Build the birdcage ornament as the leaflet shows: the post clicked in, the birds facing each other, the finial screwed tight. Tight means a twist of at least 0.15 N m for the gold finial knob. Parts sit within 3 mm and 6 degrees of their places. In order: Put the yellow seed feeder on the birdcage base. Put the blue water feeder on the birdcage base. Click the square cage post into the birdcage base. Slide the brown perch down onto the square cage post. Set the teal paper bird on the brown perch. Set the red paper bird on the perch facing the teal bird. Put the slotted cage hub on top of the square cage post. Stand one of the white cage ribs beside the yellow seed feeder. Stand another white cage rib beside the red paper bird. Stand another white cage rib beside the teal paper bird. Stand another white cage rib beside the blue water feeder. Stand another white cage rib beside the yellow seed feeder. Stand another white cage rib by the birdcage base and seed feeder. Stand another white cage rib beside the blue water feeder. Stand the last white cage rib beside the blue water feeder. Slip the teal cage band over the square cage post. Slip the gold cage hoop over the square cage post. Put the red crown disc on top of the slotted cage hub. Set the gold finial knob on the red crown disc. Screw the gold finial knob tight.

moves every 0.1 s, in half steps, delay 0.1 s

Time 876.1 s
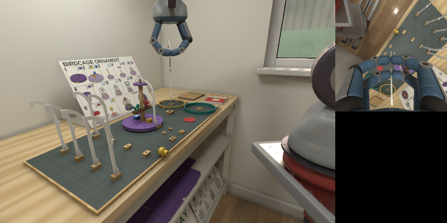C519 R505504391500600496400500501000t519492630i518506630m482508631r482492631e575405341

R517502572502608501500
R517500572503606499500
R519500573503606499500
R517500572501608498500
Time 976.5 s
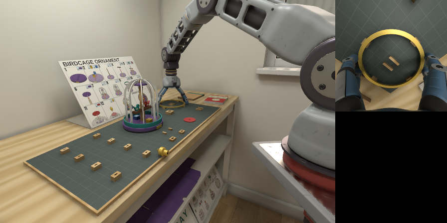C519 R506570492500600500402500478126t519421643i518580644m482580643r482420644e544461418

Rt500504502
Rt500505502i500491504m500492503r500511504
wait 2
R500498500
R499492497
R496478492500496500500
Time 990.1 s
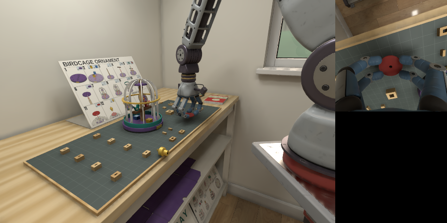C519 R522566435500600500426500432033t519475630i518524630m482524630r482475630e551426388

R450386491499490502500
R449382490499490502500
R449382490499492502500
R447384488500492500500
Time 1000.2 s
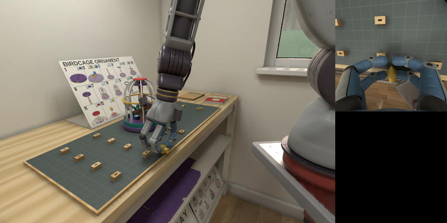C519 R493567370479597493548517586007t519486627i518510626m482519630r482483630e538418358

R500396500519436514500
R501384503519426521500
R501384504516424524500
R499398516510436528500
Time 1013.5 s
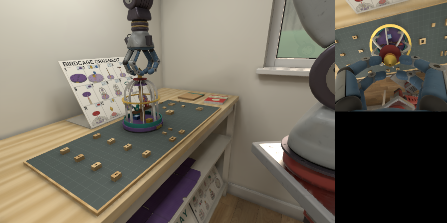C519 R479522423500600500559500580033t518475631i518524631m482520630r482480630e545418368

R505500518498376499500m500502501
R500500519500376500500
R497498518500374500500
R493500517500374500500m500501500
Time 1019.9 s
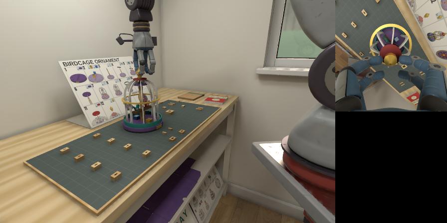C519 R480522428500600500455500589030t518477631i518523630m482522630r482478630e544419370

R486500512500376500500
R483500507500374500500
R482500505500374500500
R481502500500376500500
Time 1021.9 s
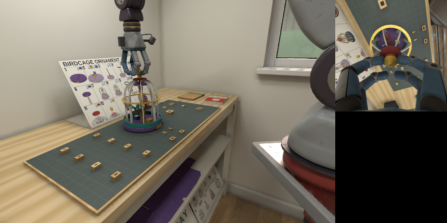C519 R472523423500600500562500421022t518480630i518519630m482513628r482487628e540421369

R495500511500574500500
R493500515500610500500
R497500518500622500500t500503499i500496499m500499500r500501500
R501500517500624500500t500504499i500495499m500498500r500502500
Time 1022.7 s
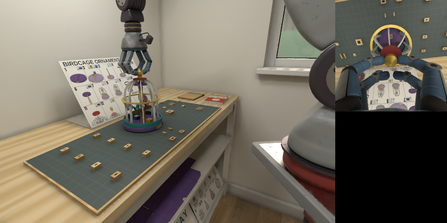C519 R472523428500600500430500429021t518481631i518518630m482511628r482489628e539423372

R517500507500626500500m500498499r500502499
R518500503500626500500t500505498i500493497m500499500r500501500
R517500499500624500500t500504498i500494498m500501501r500499501
R516500497500624500500i500495498m500502501r500498501
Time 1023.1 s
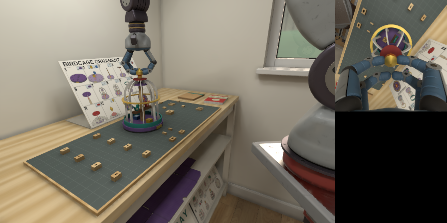C519 R476523430500600500400500509021t518481631i518518630m482509627r482491627e541422372

R515500492500624500500t500503498i500496498m500503501r500497501
R514500490500624500500t500502499i500497499m500504502r500496502
R511500487500626500500
R507500483500626500500t500503499m500501501r500499501
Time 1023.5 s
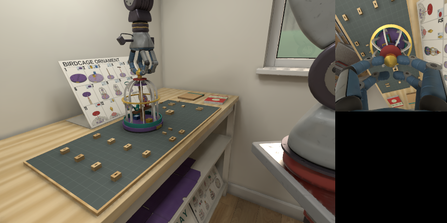C519 R479523428500600500444500583022t518481631i518518630m482512629r482488629e543420371

R503500482500624500500t500504498i500495498m500499499r500501499
R500502481498624499500t500505497i500494497m500497498r500503498
R497500482498624499500
R492500485501626498500t501505498i500492497m500497499r500503499
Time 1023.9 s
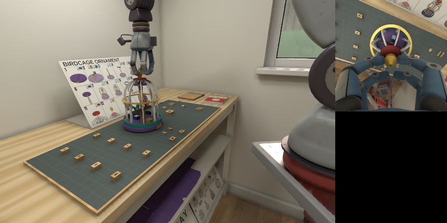C519 R479523424500600499529501596021t518481630i518518630m482511628r482489628e545419369

R490500486501626498500t501506498m500498499r500502499
R487500489500624500500i500492497
R483500493500624500500t500505498
R482500497500624500500t500502499i500496498
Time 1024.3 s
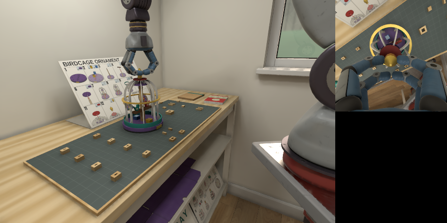C519 R477523422500600500596500527021t519481631i518518630m482509627r482491627e543419368

R483500501500626500500t500500499i500499500
R489500501500572500500t500499500i500501500m500501501r500499501
R503502499500478500500m500502501r500498501
R515500498500406500500t500499500i500501500
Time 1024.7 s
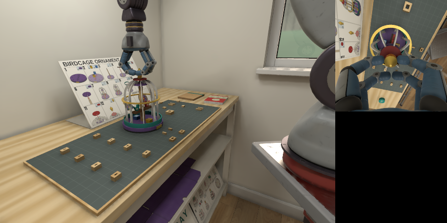C519 R474523422500600500597500476023t519480630i518519631m482509627r482491627e542420368

R518500502500378500500t500498500i500501500m500503500r500498500
R517500507500374500500t500494500i500505499m500506500r500494500
R515500511500376500500t500495500i500505500m500510502r500490502
R513500512500376500500t500498500m500510502r500490502
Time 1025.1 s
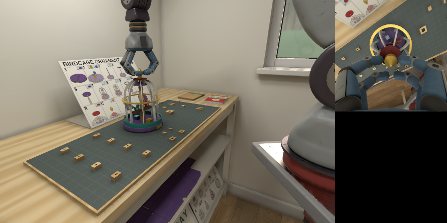C519 R478523422500600500582500557030t519476631i518522630m482514628r482487628e544419368

R510500516500376500500t500502500i500501500m500507502r500493502
R505500516500374500500i500499500r500496501
R501500517500374500500m500502501
R497500518500376500500
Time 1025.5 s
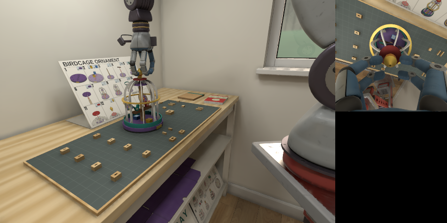C519 R480523425500600500508500600031t519477631i518524630m482522630r482478630e544419369

R495500517498376499500r500499501
R491500516498376499500
R488500513500376500500
R484500510499376502500
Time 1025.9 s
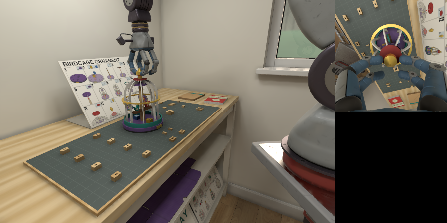C519 R478523429501600500428501569030t519477631i518523630m482522630r482477631e543421371

R484500505500374500500
R483502501500374500500
R482500497500376500500
R483500495500376500500
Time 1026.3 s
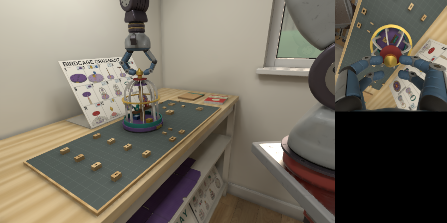C519 R474523430500600500403500477030t519477631i518523630m482523630r482477631e540422373

R484500491500376500500
R487500488500376500500
R490500484500376500500
R495500484500376500500
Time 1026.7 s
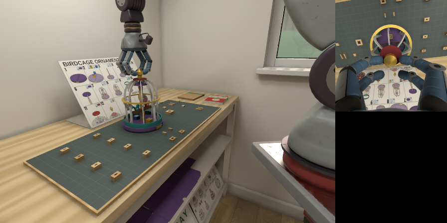C519 R472523428500600500447501415030t519477631i518523630m482523630r482477631e539423372

R497500482500376500500
R502500482500376500500t500504500i500497500m500497500r500504500
R505500483500374500500t500505500i500495500m500495500r500505500
R506500487498402499500r500505500
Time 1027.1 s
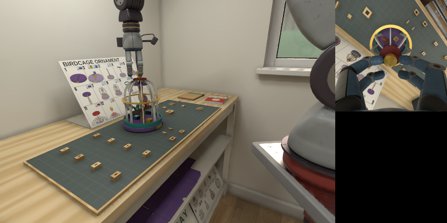C519 R471523424500600501532501405027t519479631i518522630m482521630r482479631e540422370

R504500493498450499500t500498500i500495500m500495500r500505500
R501500498500486500500t500499500i500499500m500499500r500501500
Rt500502498i500497498m500497498r500503498
Rt500505497i500495497m500495497r500505496
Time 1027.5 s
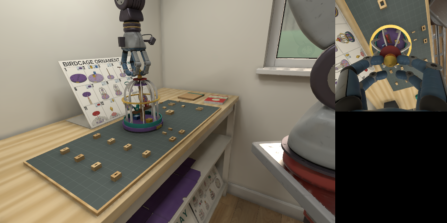C519 R472523423500600500562500421024t519479631i518519631m482517630r482483631e540421369

R499500504500526500500t500506497i500493497m500494497r500507496
R495500511500574500500r500505498
R493500515500610500500t500506498i500492497m500496499r500505499
R497500518500622500500t499506498i500491497m500496499
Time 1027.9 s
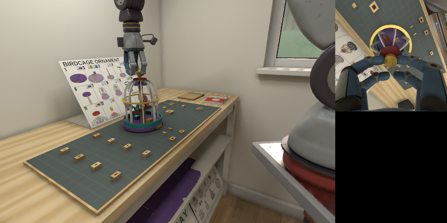C519 R471523424500600500532500405021t519481630i518518630m482511627r482490627e540421370

R501498517500624500500
R505500518500626500500t500506498
R508500515500626500500
R510500514500624500500t500505498i500493497m500502501r500498501
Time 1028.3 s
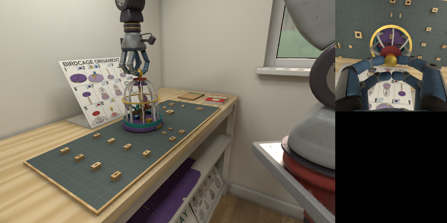C519 R472523428500600500447500415021t518481631i518518630m482508626r482492626e539423372

R513500511500624500500t500504499i500494498m500504502r500497502
R517500507501624498500t500503499i500496499m500505503r500496503
R518500503501626498500t500502499r500496502
R516502501500626500500i500497499m500503502
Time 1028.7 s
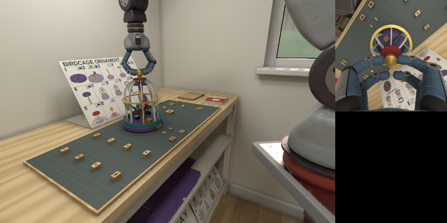C519 R475523430501600500400501498021t519481631i518518631m482512629r482489629e541422373

R518502497500624500500t500502499r500497501
R517502493500624500500r500499500
R514502488500624500500t500504499i500495498m500499499r500501500
R511500487500624500500t500505498i500493497m500496498r500504498
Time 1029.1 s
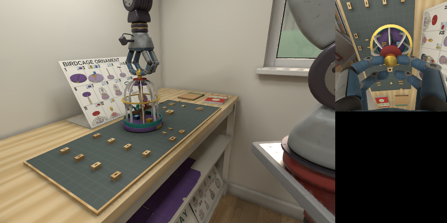C519 R479523428500600500435500576022t518481631i518518631m482514630r482487629e543420371

R507500483500624500500t500506497i500491496m500495497r500505497
R503502482501626498500t500506497
R500502481501626498500m500498499r500502499
R497500482500624500500t500505498i500492496m500500501
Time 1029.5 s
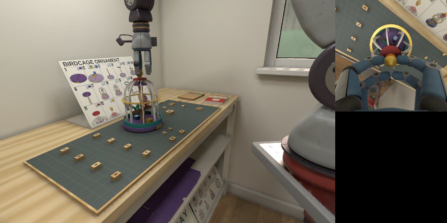C519 R479523425500600500508500600020t518481631i518518630m482509627r482491627e544419370

R492500485500624500500i500493497m500501501r500499501
R490500486500624500500t500504499i500494498m500502501r500498502
R487500489500626500500t500503499i499495498m500503501r500497502
R484500491500626500500t500502499i499496498m500503501r500497501
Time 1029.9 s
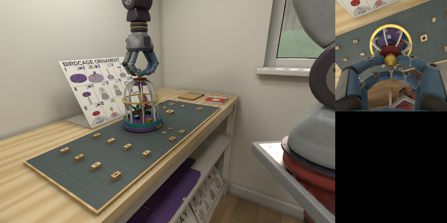C519 R478523422500600500582500557021t518481631i518518631m482510628r482490628e544419368

R482502497501624498500t500501499i500498499m500501500r500499500
R484502499501624498500t500501500i500499500m500498500r500502499
R489502501500572500500t500500499i500500499m500499499r500501499
R503500499500478500500t500499500i500501500
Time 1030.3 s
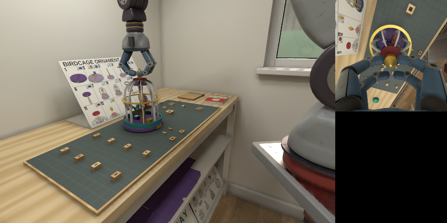C519 R475523422500600500597500475022t518480631i518519631m482511629r482489628e542420368

R513500500500406500500m500501500r500499500
R518500502500378500500t500498500i500501500m500502500r500498500
R519502506500374500500t500495500i500505500m500506501r500494501
R515500511500376500500i500506500m500510502r500490502
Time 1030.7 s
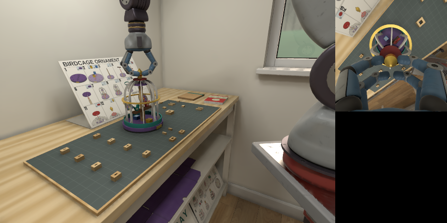C519 R477523422500600500593500537026t518479631i518520631m482512628r482488628e543419368

R512498514500376500500t500498500i500504500m500509502r500490502
R508500515500376500500t500501500i500501500
R505500516498374499500i500498500m500504501
R501500517498376499500
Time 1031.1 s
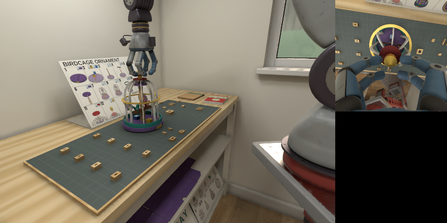C519 R479523425500600500519500598032t518476631i518525631m482522630r482478630e544419369

R498500518499376502500
R495500517500376500500
R491500516500374500500
R486500512500374500500r500499501
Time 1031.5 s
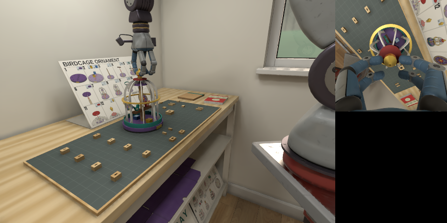C519 R479523428500600500445500584030t518477631i518523631m482523631r482478630e544420371

R484500510500376500500
R482500505500376500500
R483502501500376500500
R484500499500376500500
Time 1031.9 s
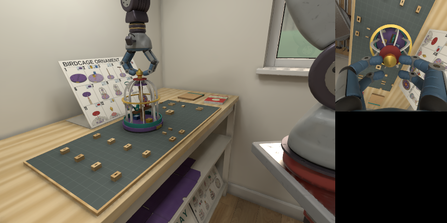C519 R475523430500600500400500499030t518477631i518523631m482523631r482477631e541422373

R483500495500376500500
R484500491500376500500
R487500488500376500500
R490500484500374500500
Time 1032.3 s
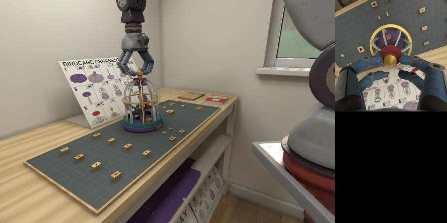C519 R472523429500600500429500429030t518477631i518523631m482523631r482477631e539423372

R495500482500374500500
R499500483500376500500
R501500484500376500500t500504500i500496500m500497500r500504500
R503500482500376500500t500505500i500495500m500495500r500505500
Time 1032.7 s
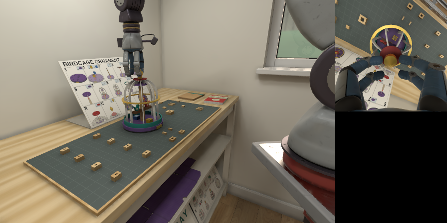C519 R471523425500600500510500401030t518477631i518523631m482523631r482477631e539422371

R506500487500402500500t500505500i500495500r500505500
R504500493500450500500t500501500i500495500m500495500r500505500
Rt500500499i500497499m500499499r500502499
R500500500500498500500t500502498i500494497m500496498r500504497
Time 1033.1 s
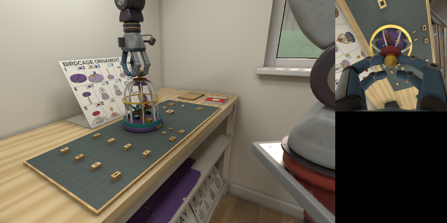C519 R472523423500600500561501421023t518480631i518519631m482517631r482483631e540421369

R500500500t500505497i500492495m500494496r500506496
hold
R497500503500522500500t500508495i500487493m500491495r500509495
R495498509500560500500t500513492i500480488m500487492r500513492
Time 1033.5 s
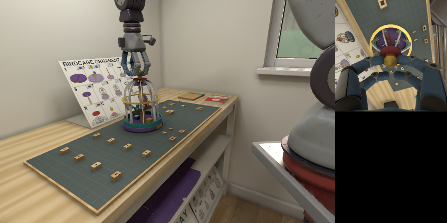C519 R472523423500600500561501421021t518481630i518518630m482512627r482489627e540421369

R494498513500590500500t500512493i500481489m500490494r500511494
R496498513500600500500t500514494i500480490m500492498r500508498
R500498515500602500500t500512495i500483492m500495499r500505499
R502498515500602500500t500510496i500485494m500497500r500503500
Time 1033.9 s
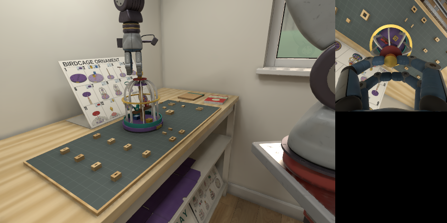C519 R471523425500600500503500400019t519482630i518517630m482507625r482494625e539422370

R504500514500602500500t500507497i500488495m500500501r500500501
R507500513500602500500t500505498i500490496m500502502r500498502
R509500511500602500500t500504498i500492497m500504502r500496502
R510500509498602499500t500504498i500493497m500505502r500495502
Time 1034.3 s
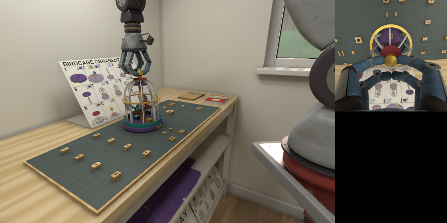C519 R472523428500600500436500423020t519481631i518518631m482508627r482493627e539423372

R512502508498602499500t500503499i500494498
R513502506500602500500i500495498m500504502r500496502
R514500502501602498500t500503499i500496498
R515500500501600498500m500502501r500498501
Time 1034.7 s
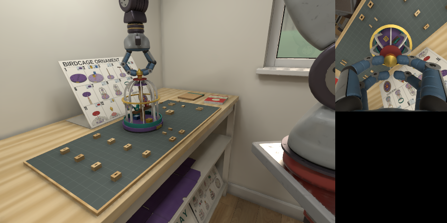C519 R475523430500600500401500485021t519480631i518518631m482513629r482488629e540423373

R515502498500600500500t500508496i500489495m500495497r500505497
R514500496502602501500t500515493i500480489m500485491r500515491
R513500493500592500500t500520487i500471480m500477483r500523483
R508500494500574500500t500521487i500470478m500480486r500519486
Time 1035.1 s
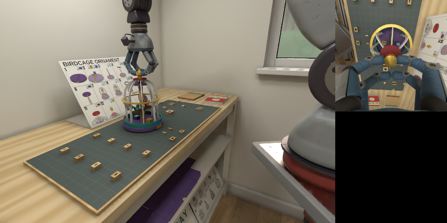C519 R478523429500600500416500554019t519482631i518517631m482507626r482494626e542421372

R506500495500560500500t500522486i500468477m500481487r500519487
R504500493500554500500t499521487i500469478
R504500493500552500500m500482488r500518488
R502500492500552500500
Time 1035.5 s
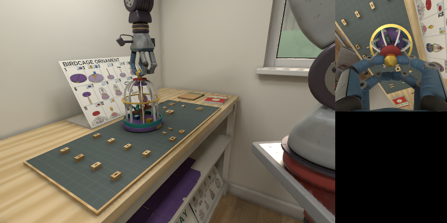C519 R479523428500600500446500584018t518483630i518517630m482506626r482495626e543420371

R502500492500554500500
R502498492500554500500
R502498492500554500500
R502500492500552500500
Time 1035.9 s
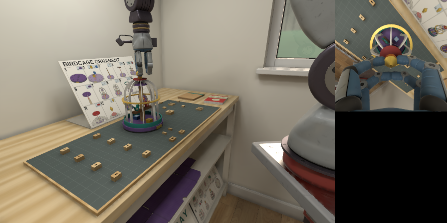C519 R479523426500600499482501598018t517483630i518517630m482506627r482495626e544420370

R500500492501552498500
R500500494501554498500
R500500494500554500500
R498500493500554500500
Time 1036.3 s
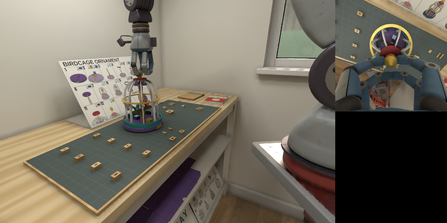C519 R480523425500600500520500598018t517483630i518517630m482506627r482495626e544419369

R498500493500554500500
R498500493500554500500
R496498492500554500500
R496498492501554498500
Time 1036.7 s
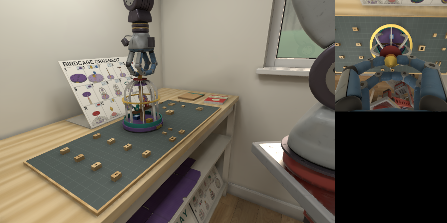C519 R479523423500600499559501581018t517483630i518517630m482506627r482495626e544419368

R495500494501546498500
R497500497500532500500
R499500497500522500500
R500500500500498500500t502521487i499469478m500482486r500518486
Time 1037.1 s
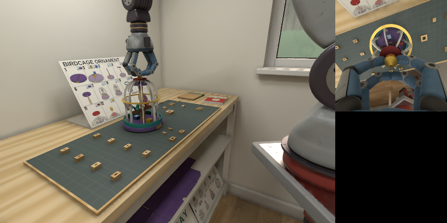C519 R478523422500600499576500565018t517483630i518517630m482506627r482495626e544419368

Ri499469478
Ri499469478
Ri499469478
Ri499469478
R500500500500502500500i499469478
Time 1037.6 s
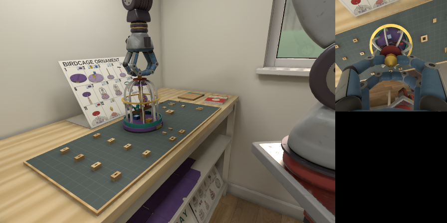C519 R478523422500600499574500568018t519483631i518517630m482506627r482495626e544419368

R498500499500512500500i499469478
R497500497500524500500i499469478
R497500497500522500500
hold
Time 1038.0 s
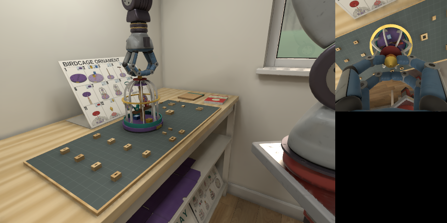C519 R478523422500600499579501562018t520483631i518517630m482506627r482495626e544419368

hold
Rt499518489i499472483m500484489r500516489
Rt499508496i500487494m500493496r500507496
Rt500499500i500499500m500499500r500501500
Ri500499500m500501500r500499500
